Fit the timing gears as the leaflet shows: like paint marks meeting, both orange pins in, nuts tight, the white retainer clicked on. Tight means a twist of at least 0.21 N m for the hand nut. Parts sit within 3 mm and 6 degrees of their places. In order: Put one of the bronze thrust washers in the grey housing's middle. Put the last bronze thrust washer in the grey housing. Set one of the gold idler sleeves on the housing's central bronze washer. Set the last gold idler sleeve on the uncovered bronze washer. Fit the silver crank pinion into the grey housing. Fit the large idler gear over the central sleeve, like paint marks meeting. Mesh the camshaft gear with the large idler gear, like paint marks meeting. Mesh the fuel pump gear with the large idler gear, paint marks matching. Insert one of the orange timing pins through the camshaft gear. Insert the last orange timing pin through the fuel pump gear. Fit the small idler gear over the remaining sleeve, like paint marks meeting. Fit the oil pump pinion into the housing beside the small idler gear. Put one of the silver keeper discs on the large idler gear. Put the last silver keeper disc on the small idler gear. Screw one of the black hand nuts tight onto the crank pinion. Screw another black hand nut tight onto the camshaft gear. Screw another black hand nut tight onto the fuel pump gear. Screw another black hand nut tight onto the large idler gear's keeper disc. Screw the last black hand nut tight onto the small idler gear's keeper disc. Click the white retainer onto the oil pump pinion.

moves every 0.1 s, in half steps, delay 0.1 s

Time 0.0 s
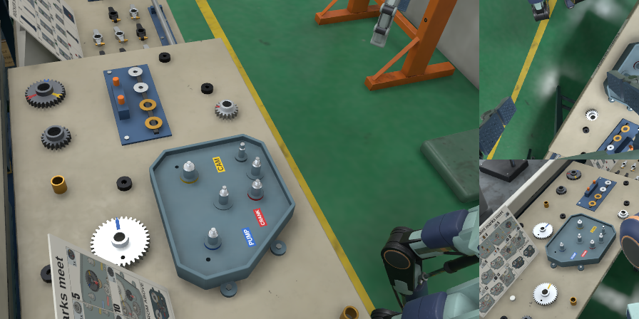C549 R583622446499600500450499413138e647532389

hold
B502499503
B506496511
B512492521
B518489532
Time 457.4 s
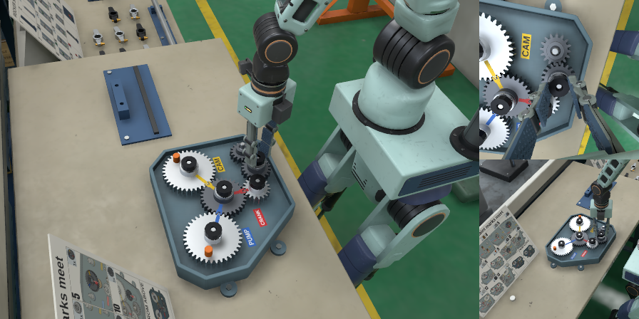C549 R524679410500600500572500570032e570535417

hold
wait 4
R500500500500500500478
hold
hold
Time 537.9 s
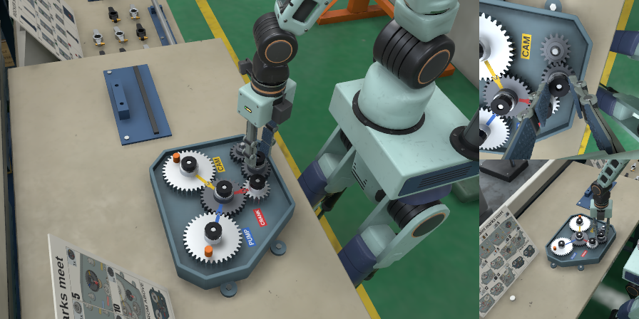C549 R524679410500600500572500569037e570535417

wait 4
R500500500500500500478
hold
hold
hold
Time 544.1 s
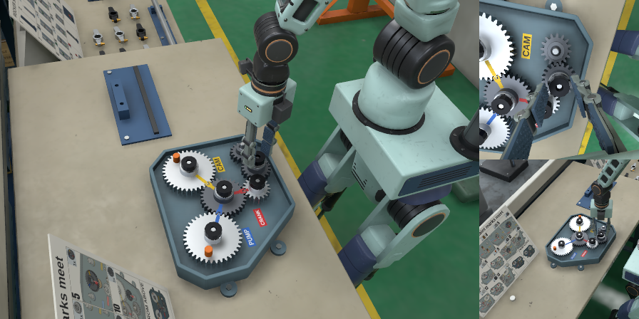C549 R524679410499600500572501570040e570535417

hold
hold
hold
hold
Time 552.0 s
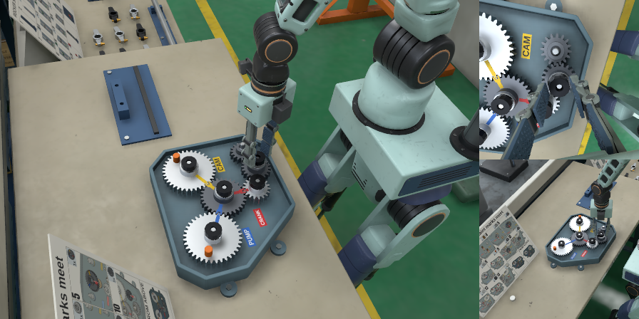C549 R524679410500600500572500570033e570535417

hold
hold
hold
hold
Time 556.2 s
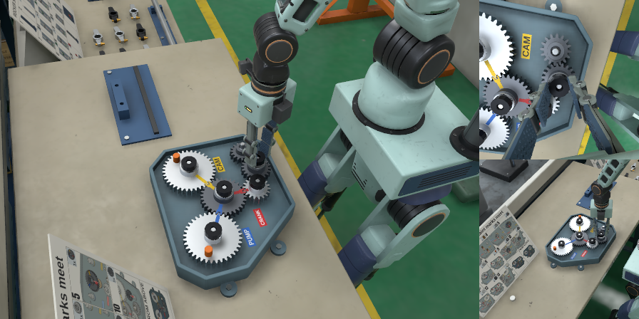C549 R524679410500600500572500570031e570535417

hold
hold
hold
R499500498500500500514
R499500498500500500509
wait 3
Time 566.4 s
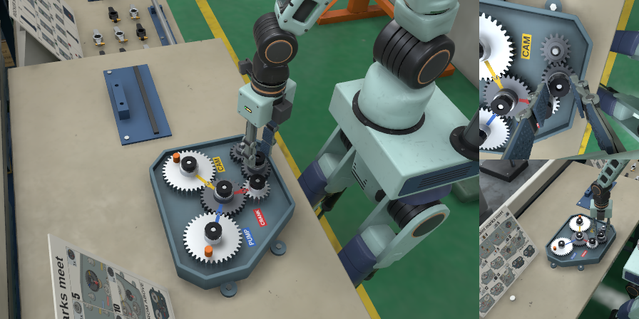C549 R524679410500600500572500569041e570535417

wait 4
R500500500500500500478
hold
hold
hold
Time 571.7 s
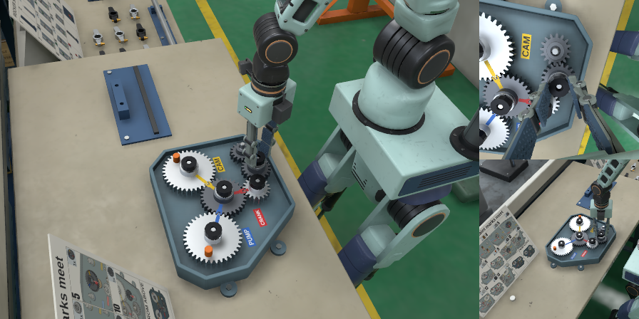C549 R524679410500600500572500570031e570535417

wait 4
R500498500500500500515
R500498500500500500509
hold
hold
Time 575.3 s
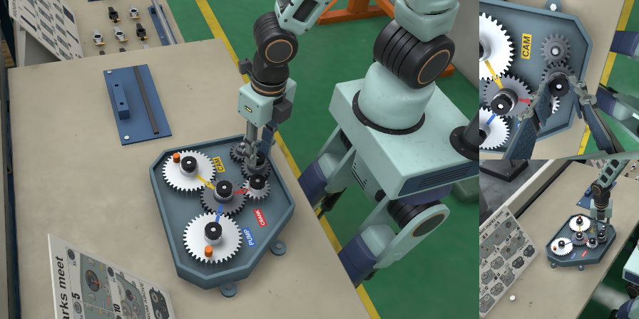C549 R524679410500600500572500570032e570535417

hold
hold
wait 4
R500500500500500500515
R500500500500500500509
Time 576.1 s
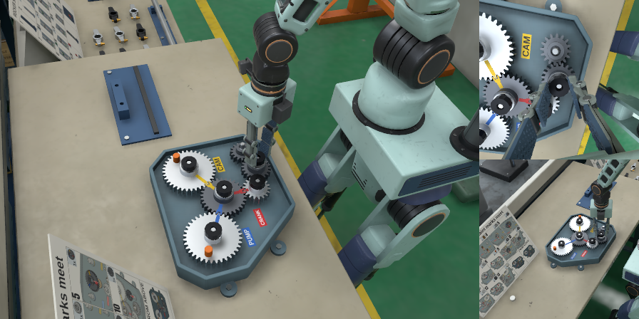C549 R524679410500600500572500570031e570535417

hold
hold
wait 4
R500500500500500500478
hold
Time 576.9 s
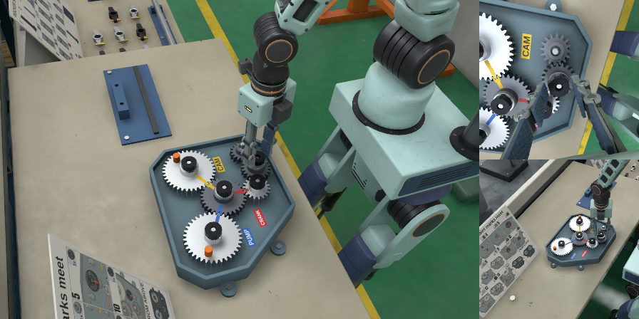C549 R524679410500600500572500570040e570535417

hold
hold
hold
hold
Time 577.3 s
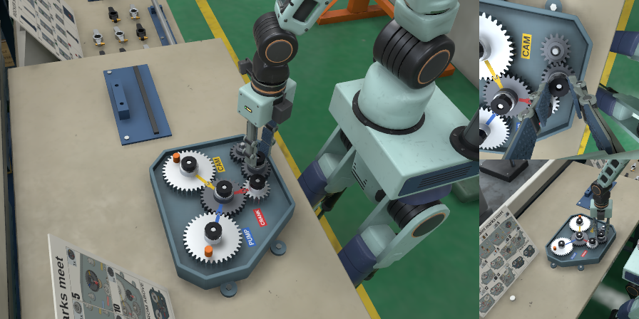C549 R524679410500600500572500570031e570535417

hold
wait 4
R500500500498500501514
R500500500498500501509
hold
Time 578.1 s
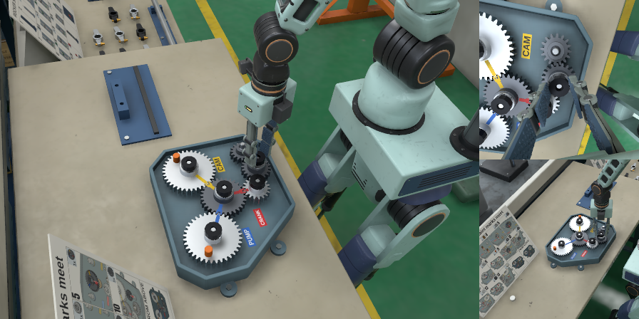C549 R524679410499600500572501570037e570535417

hold
hold
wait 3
R500500500502500499478
hold
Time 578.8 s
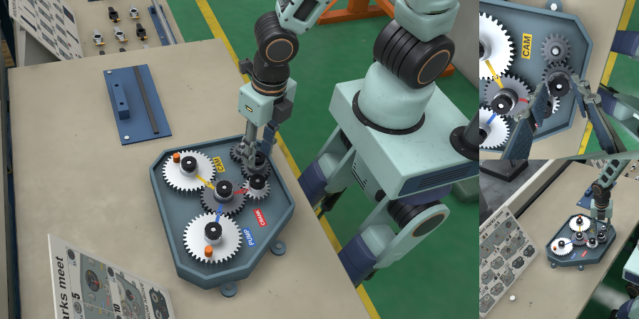C549 R524679410499600500572501570040e570534417

hold
hold
hold
hold
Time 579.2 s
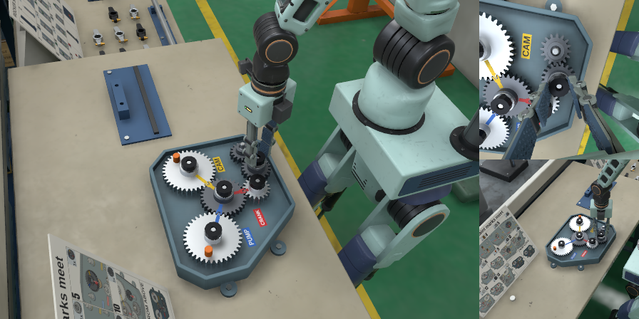C549 R524679410500600500571500570031e570535417

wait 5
R500500500498500501514
R500500500498500501509
hold
hold
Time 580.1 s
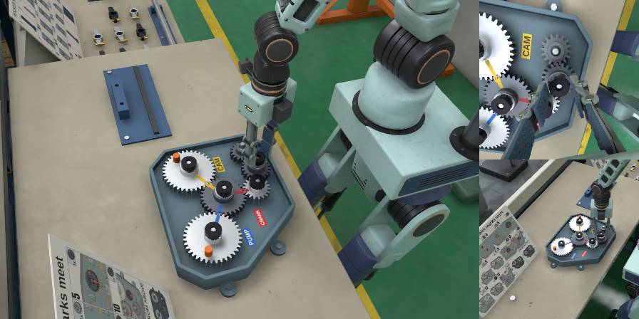C549 R524679410499600500572501570041e570534417

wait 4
R500500500500500500478
hold
hold
hold
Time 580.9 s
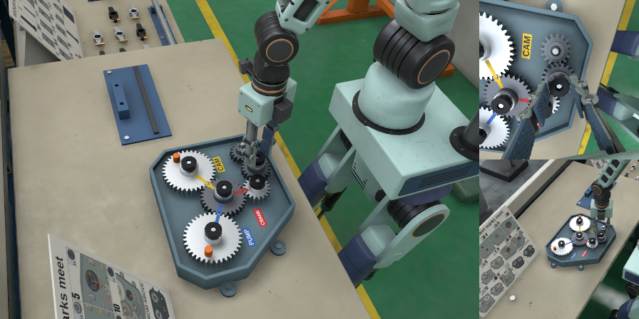C549 R524679410499600500572501570032e570534417

hold
hold
hold
hold
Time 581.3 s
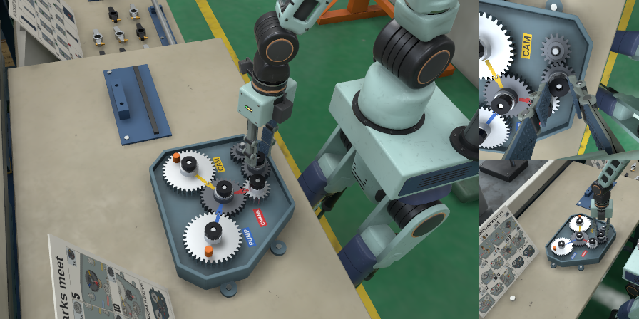C549 R524679410499600500571501570031e570534417

hold
hold
hold
R499500498500502500514
R499500498500502500509
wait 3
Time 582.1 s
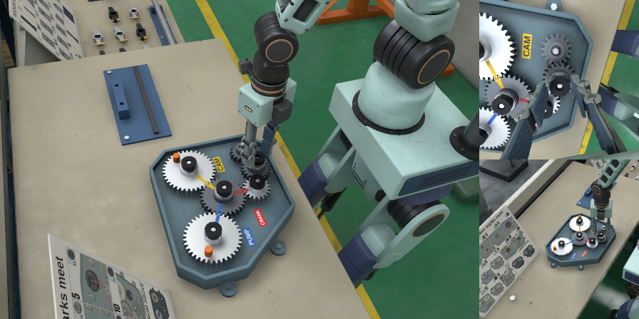C549 R524679410499600500572501569040e570535417

hold
hold
hold
R500500500500500500478
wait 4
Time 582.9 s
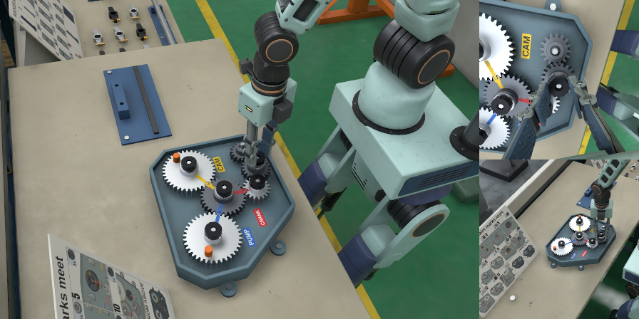C549 R524679410499600500572501569032e570535417

hold
hold
hold
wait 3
R499500498500500500514
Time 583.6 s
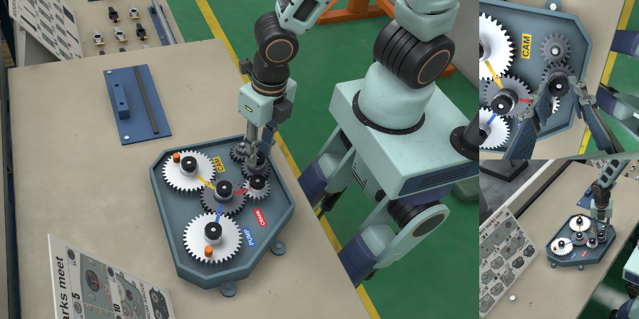C549 R524679410500600500572501569031e570535417

R499500498500500500509
R500500500
hold
hold
hold
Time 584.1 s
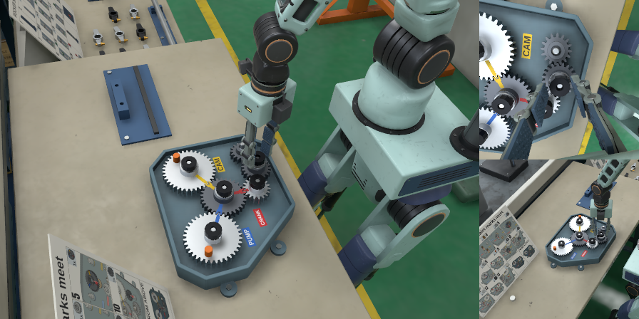C549 R524679410500600500572501569040e570535417

hold
hold
R500500500500500500478
hold
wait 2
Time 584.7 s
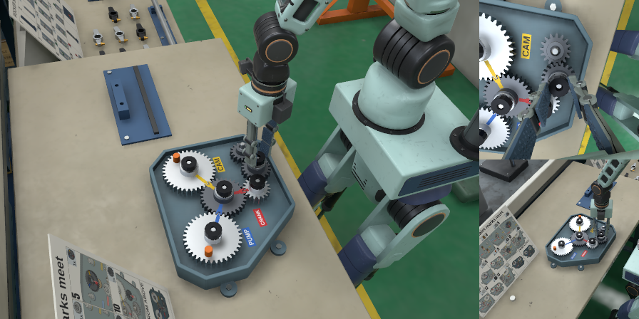C549 R524679410500600500572500569032e570535417

hold
hold
hold
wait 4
R500500500500500500514
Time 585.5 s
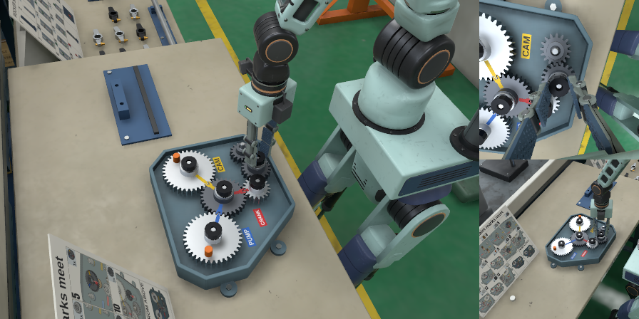C549 R524679410500600500572500569031e570535417

R500500500500500500509
R500500500
hold
hold
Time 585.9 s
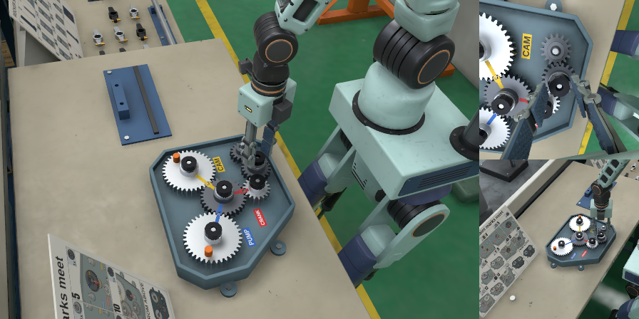C549 R524679410500600500572500569040e570535417

hold
hold
hold
R500500500500500500478
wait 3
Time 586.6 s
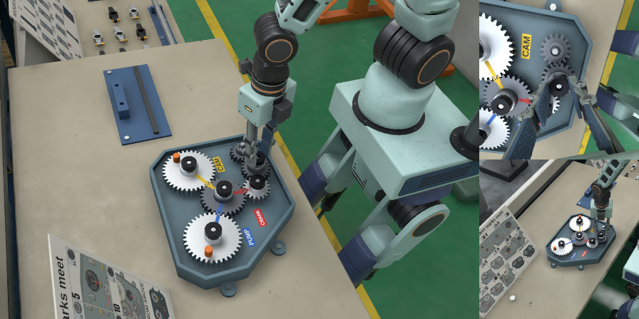C549 R524679410500600500572500569032e570535417

hold
hold
hold
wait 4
R499500498500500500514
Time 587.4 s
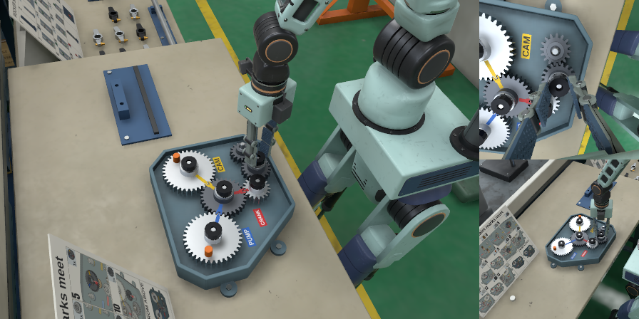C549 R524679410500600500572500569031e570535417

R499500498500500500509
hold
hold
R501500502
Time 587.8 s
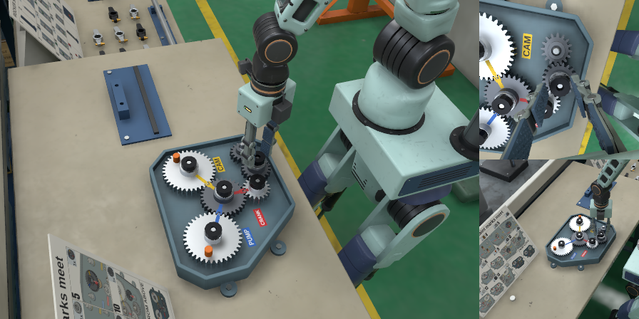C549 R523679410500600500572500569040e570535417

hold
hold
hold
R500500500500500500478
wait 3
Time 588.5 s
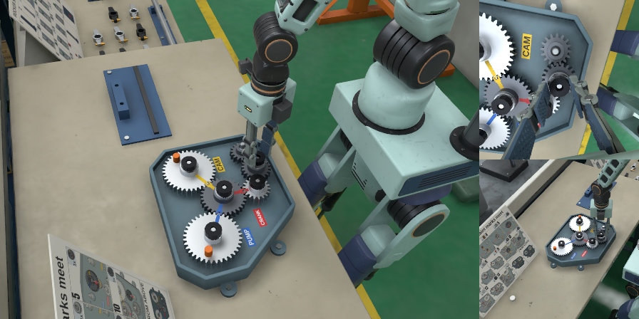C549 R524679410500600500572500569032e570535417

hold
hold
hold
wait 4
R499500498500500500515
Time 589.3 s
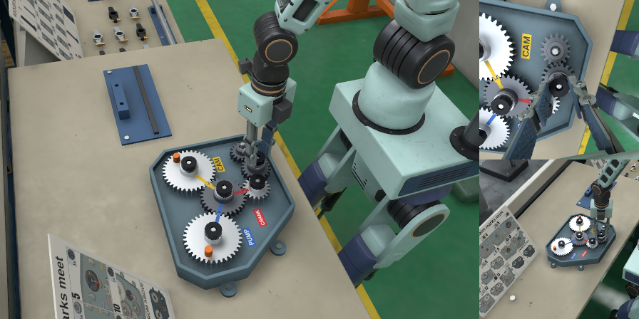C549 R524679410500600500572500569031e570535417

R499500498500500500509
hold
hold
hold
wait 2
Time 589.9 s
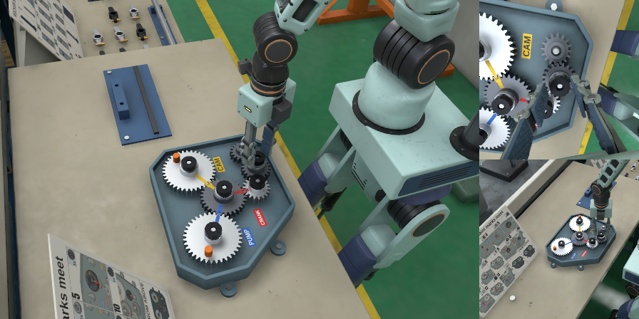C549 R524679410500600500572500569040e570535417

hold
R501500502500500500478
hold
R500500500
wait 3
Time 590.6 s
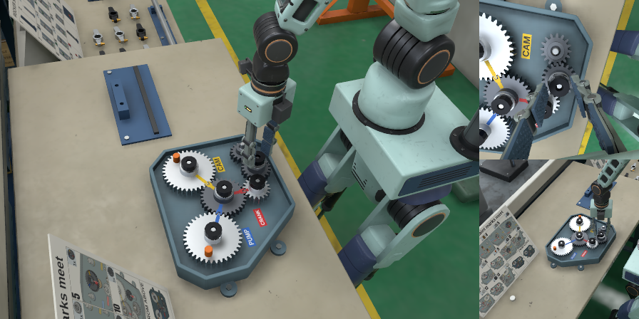C549 R524679410500600500572500569039e570535417

hold
hold
hold
hold
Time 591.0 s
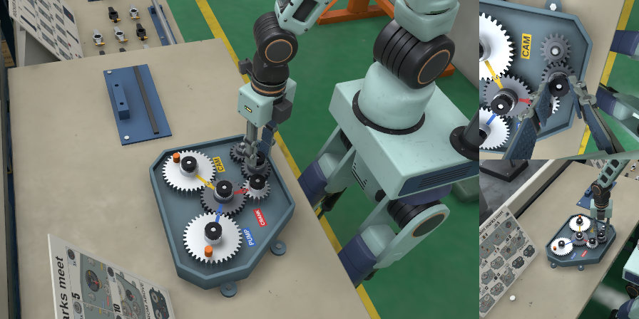C549 R524679410500600500572500570031e570535417

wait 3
R500500500500500500514
R500500500500500500509
hold
R500500500
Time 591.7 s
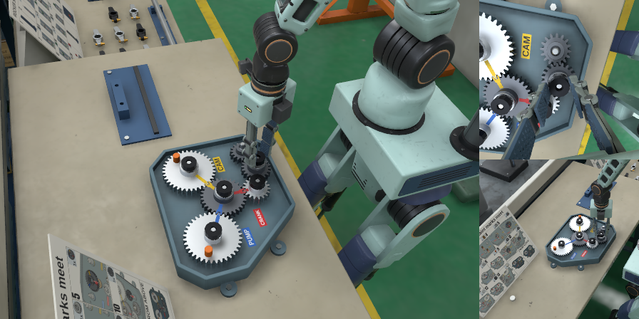C549 R524679410500600500572500570039e570535417

hold
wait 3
R500500500500500500478
hold
hold
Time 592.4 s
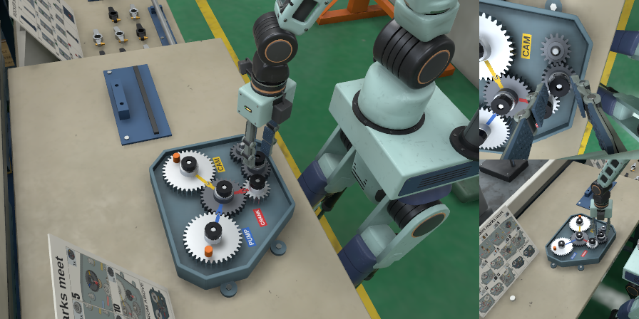C549 R524679410500600500572500570036e570535417

hold
hold
hold
hold
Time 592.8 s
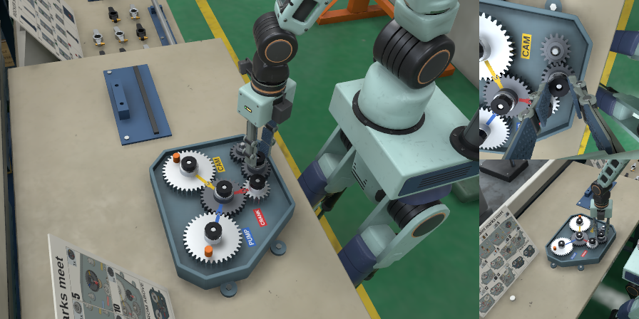C549 R524679410500600500572500570031e570535417

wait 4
R500500500500500500514
R500500500500500500509
hold
hold
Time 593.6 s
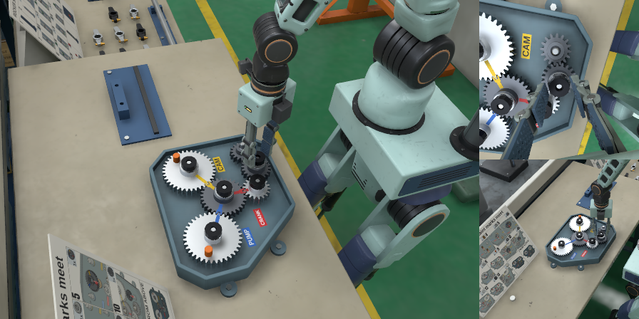C549 R524679410500600500572500570040e570535417

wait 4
R500500500500500500478
hold
hold
hold
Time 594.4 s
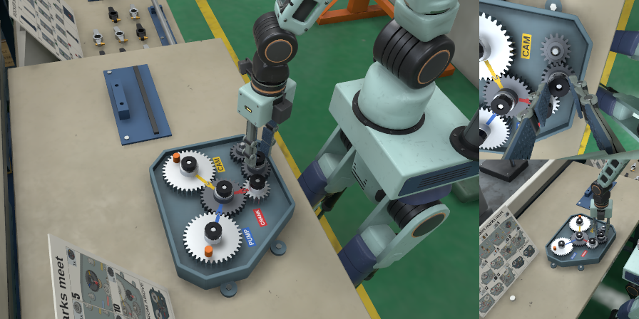C549 R524679410500600500572500570032e570535417

hold
hold
hold
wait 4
R500500500500500500515
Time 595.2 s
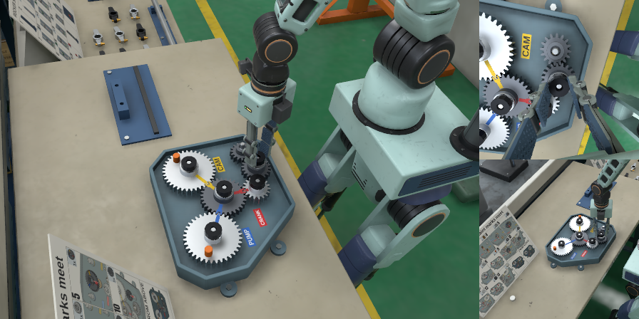C549 R524679410500600500572500570031e570535417

R500500500500500500509
hold
hold
hold
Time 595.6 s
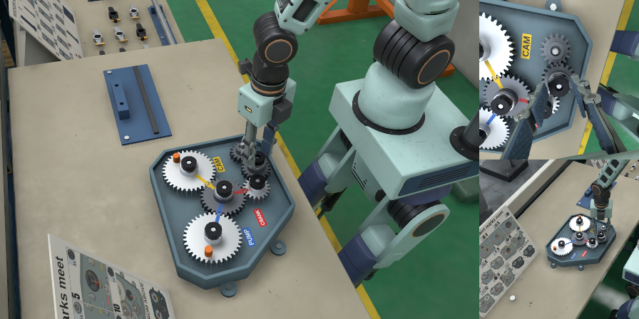C549 R524679410500600500572500570040e570535417

hold
hold
hold
R500500500500500500478
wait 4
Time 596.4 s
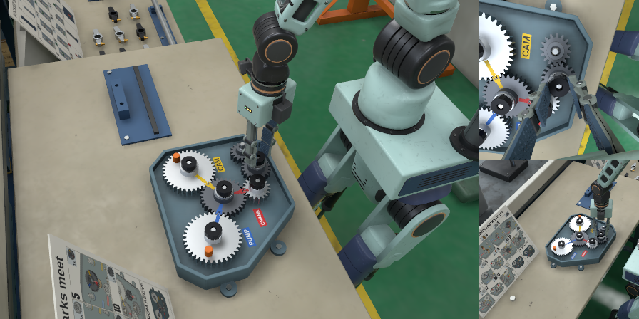C549 R524679410500600500572500570032e570535417

hold
hold
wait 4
R500500500500500500515
R500500500500500500509
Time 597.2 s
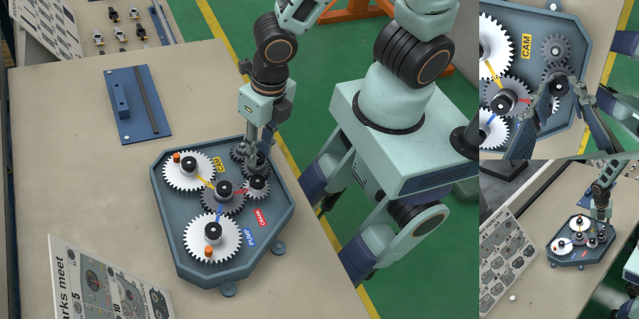C549 R524679410500600500572500570031e570535417

hold
hold
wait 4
R499500498500500500478
hold
